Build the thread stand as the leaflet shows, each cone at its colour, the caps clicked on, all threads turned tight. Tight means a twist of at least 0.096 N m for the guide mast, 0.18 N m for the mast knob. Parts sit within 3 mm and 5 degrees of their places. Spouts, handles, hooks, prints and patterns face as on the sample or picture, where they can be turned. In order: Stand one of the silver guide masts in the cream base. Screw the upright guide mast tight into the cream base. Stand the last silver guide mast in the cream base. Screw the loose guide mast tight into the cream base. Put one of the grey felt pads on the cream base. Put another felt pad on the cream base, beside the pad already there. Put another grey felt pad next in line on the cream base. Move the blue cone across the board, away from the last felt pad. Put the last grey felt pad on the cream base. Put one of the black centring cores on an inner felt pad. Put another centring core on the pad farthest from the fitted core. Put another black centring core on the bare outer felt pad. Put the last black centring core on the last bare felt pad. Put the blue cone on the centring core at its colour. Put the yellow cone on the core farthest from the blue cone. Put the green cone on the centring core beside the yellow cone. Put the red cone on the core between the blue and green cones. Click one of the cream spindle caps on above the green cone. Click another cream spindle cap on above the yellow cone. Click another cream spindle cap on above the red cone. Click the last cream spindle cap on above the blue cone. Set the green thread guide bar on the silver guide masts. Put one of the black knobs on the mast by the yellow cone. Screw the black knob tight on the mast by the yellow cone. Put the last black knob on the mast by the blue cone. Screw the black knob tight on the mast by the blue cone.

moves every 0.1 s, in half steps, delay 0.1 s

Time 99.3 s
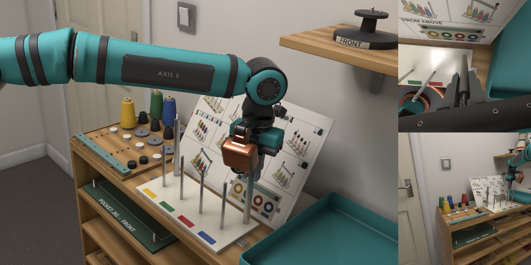C528 R535632439500600500581500441016

R497496500500574500500
hold
R498498499500510500500
hold
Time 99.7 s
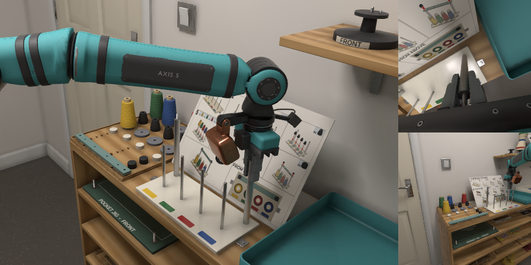C528 R535632439500600500542500409016

hold
hold
R498498499500500500514
hold
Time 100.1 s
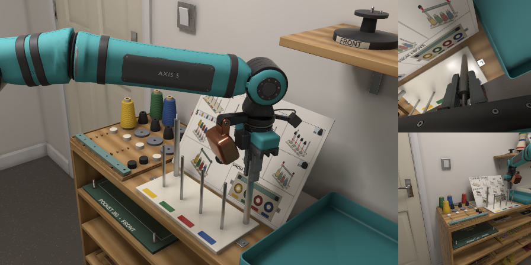C528 R535632439500600500541500409016

hold
hold
R496492500
R494484499500502500500
R485472493
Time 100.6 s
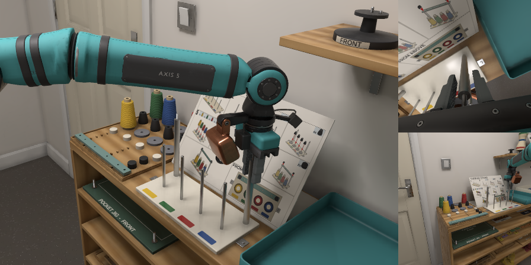C528 R535632439499600500541500409029

R469456486
R443448477501492498533
R411448469502472495500
R385458468505446494500
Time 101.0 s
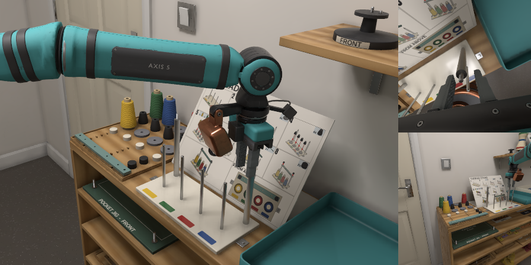C528 R529625437500600500543500410046

R367474471506422492500
R365486486507414493500
R374488516509424492500
R386484554509444495500
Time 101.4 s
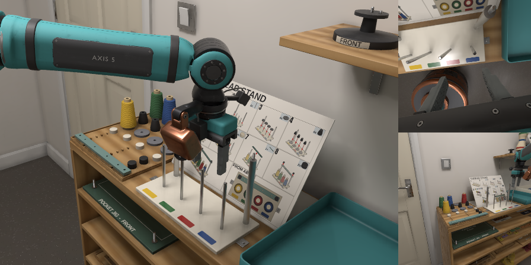C528 R506621433504600505577500437062

R401478592506468495500
R412474617505484497500
R419474631505494497500
R424484635508498498500
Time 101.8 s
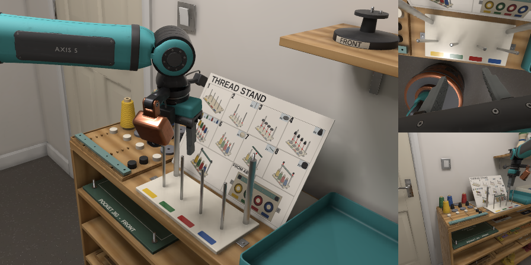C528 R490617449505599510589500454062

R432504639512500496500
R441526638515500494500
R451548637516500492500
R457566636519498493500
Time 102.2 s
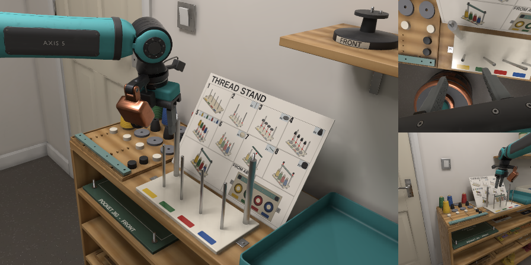C528 R478619472508598516589500455062

R462576636521498492500
R464578637521498492500
R469576634518498491500
R473574631514498493500
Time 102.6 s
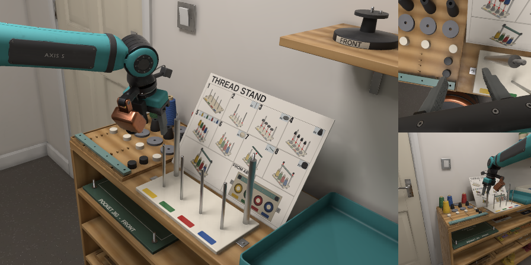C528 R472632496513596526590500456062

R481568625512496497500
R489564621510494497500
R494558618508492498500
R497556614505492497500
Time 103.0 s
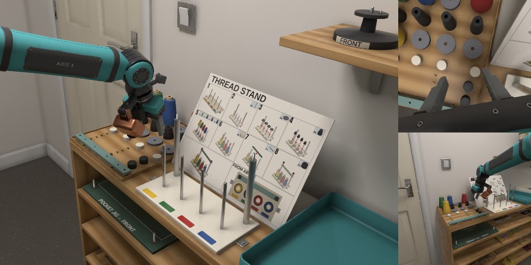C528 R469644518515594532591500459062

R499552606504492498500
R499544590502492499500
R500534567
R498520544
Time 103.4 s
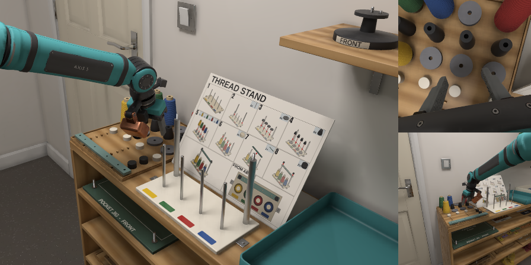C528 R469653536514593534593500463062

R500508522
hold
hold
hold
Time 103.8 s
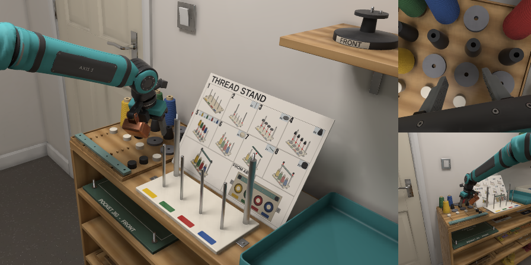C528 R469656540513593535593500464062

hold
hold
hold
R499498498
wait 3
R499502498
R499508498502498499500
R500520500
R498530501
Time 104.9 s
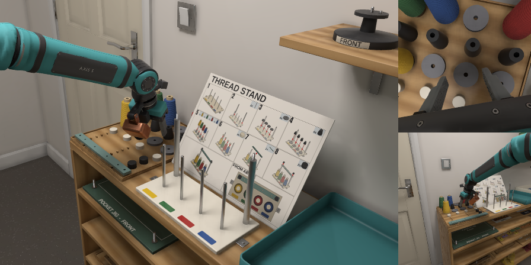C528 R469656540513593535593500464062

R498534501
R497534499
R497524499
R499516498
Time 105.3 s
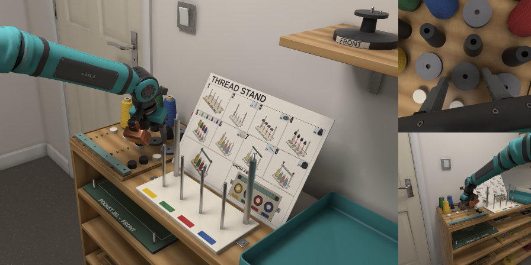C528 R469662540513593535594500465062

hold
hold
R497498499
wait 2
R497498499500500500485
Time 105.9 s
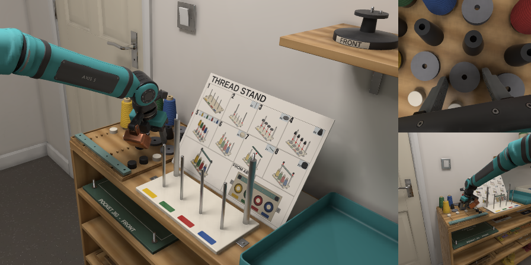C528 R469665540513593535593500465062

hold
hold
hold
R499492498
R499484498
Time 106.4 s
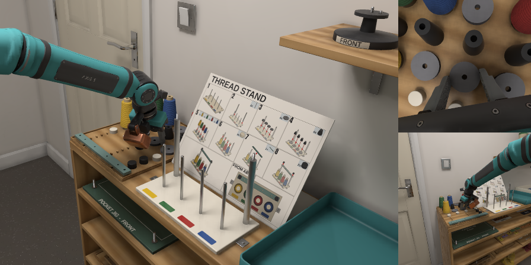C528 R469665540513593535593500465052

R498468490500502500500
R498450477500504500500
R498432456500508500500
R498418430500512500500
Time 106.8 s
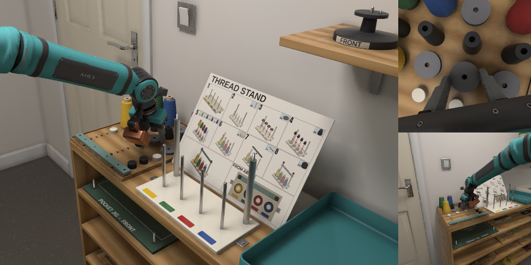C528 R469661538513593535593500464052

R499414406500516500500
R500416387500520500500
R501420377499522498500
R504424373499524498500
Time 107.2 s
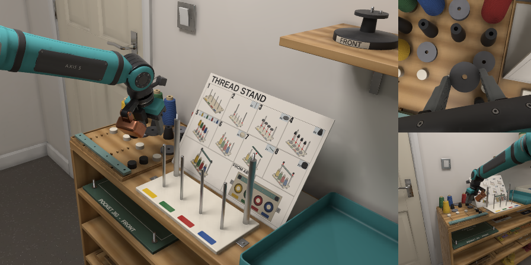C528 R469646524516593534590501456052

R509424373499526498500
R515426371500528500500
R523432372500532500500
R532442375498534501500
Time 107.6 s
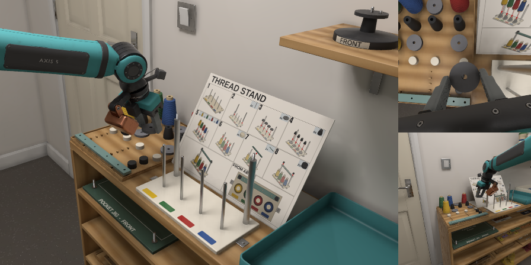C528 R470633502522592532582501443052

R541458385497534500500
R547480401497532500500
R544496425499526499500
R536508448499518499500
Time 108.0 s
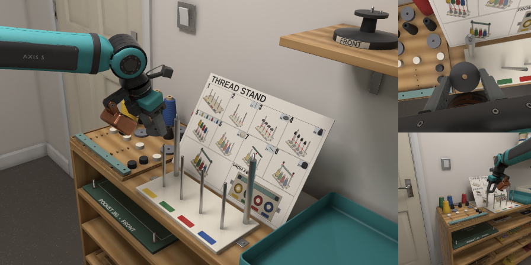C528 R477625482527593527569501428052

R522510469499510499500
hold
hold
R498498499
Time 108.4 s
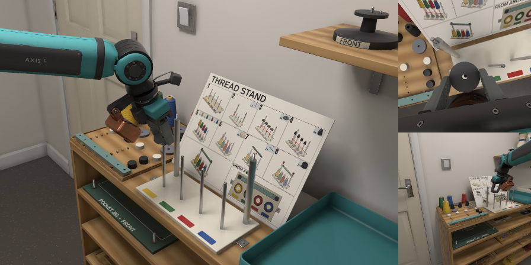C528 R482627475529593524563500422052

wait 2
R498500499
R497502500
R497508500
R497512500
R498520499
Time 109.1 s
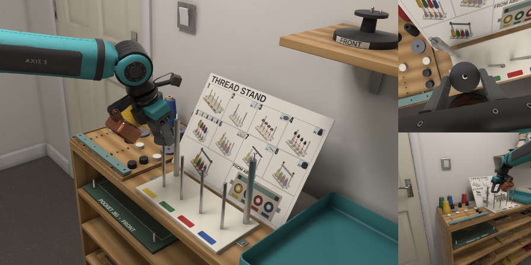C528 R482628475529593524563500422052

R498528499
R498540499
R497552500
R497564500
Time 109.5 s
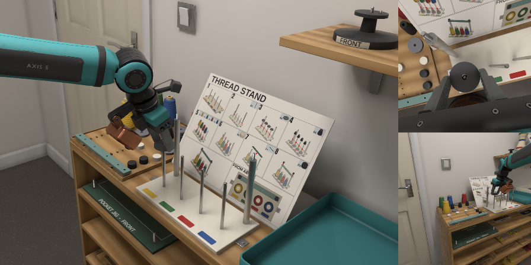C528 R482633475529593524563500422052

R498574499
R498582499
R498586499
R497582500
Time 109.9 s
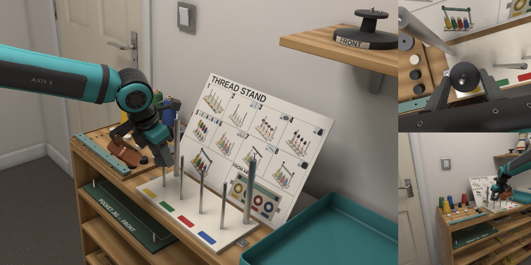C528 R482646475529593524563500422052

R498574499
R498560499
R498544499
R497528500
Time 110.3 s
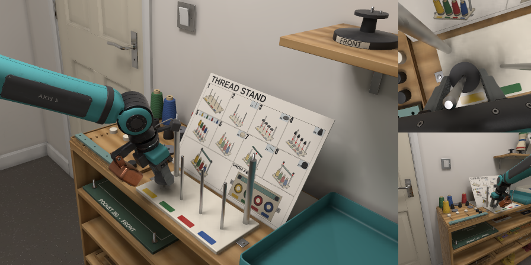C528 R482659475529593524563500422052

R497514500
hold
hold
hold
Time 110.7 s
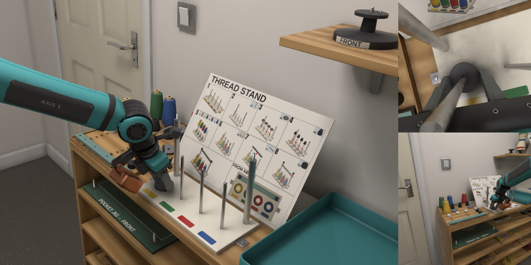C528 R482663475529593524563500422052

R498498499502500501510
R498498499502500501507
hold
hold
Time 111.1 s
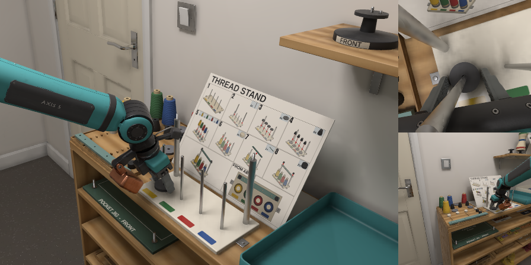C528 R482664475529593524563501422059

R497496497
R495490496
R491480495
R475470493500498500500
R454462493500494500503
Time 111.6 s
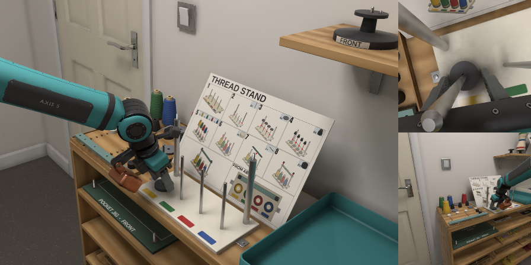C528 R481662475529593524563501422059

R424464511500488500500
R408470536500480497500
R403480572500474500500
R415486604500468500500
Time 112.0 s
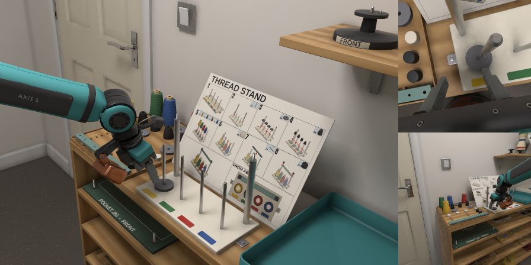C528 R469656478527593526569500428062

R438490630500468500500
R459492648500468500500
R477492657501468502500
R486494661501468502500
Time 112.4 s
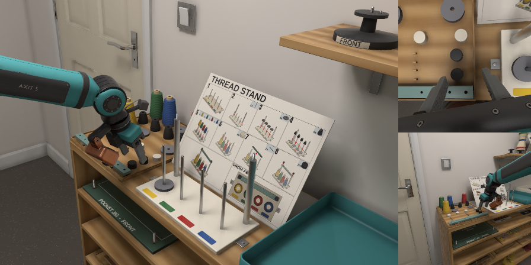C528 R458655500522593530581499442062

R492496658503470501500
R494496654503472501500
R495500647503474501500
R496502639503476501500
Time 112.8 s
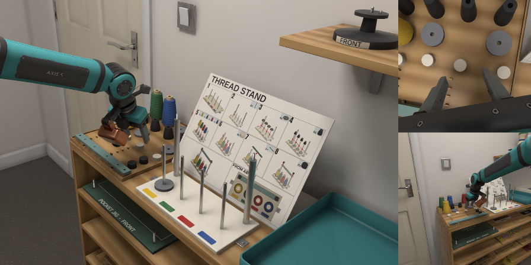C528 R457654527516593533590500457062

R497504624502478499500
R498504609502480499500
R498504584502484499500
R499502558503490501500
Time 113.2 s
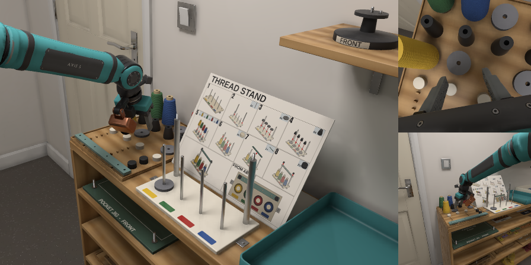C528 R456655548512593535595499469062

R499500530
hold
R501498502
hold
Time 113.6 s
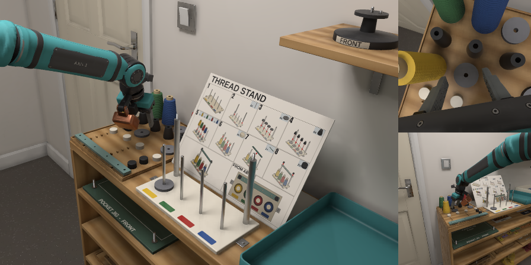C528 R456656554510593537596500472062

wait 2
R498502499
R498508499499498498500
R498520499
R498530499
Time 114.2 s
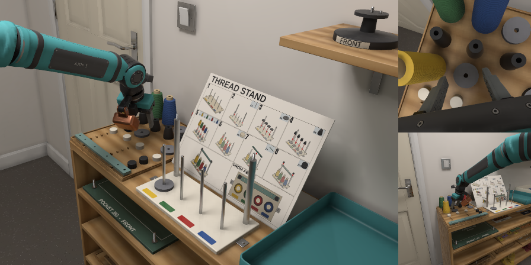C528 R456657554511593536596500472062

R498534499
R498534499
R499524498
R499516498
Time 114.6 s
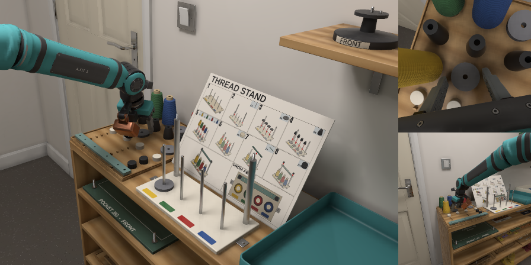C528 R456663554511593536596500473062

hold
hold
hold
R498498499500500500485
hold
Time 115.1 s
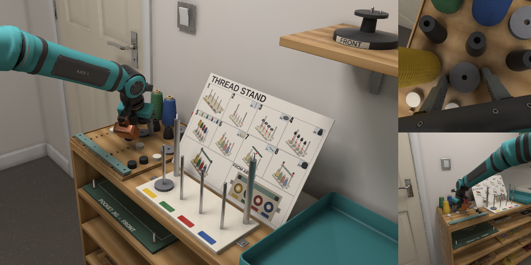C528 R456664554511593536596500473062

hold
hold
R499496498
R499490498500500500495
R502480491500502500500
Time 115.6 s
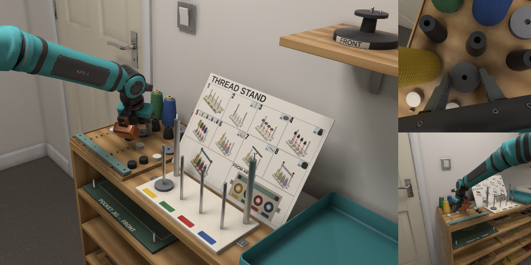C528 R456664554511593536596500473052

R505464474500504500500
R510450449500508500500
R517438418500514500500
R522430393500518500500
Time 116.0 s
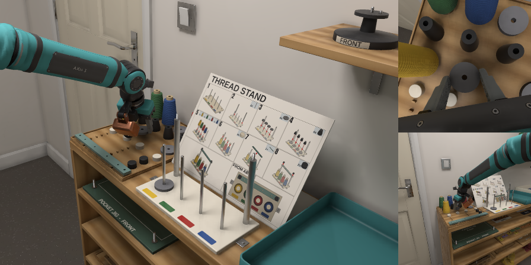C528 R458658548512593536595500470052

R526428375500522500500
R529428368500522500500
R530430365497524499500
R530430364497524499500
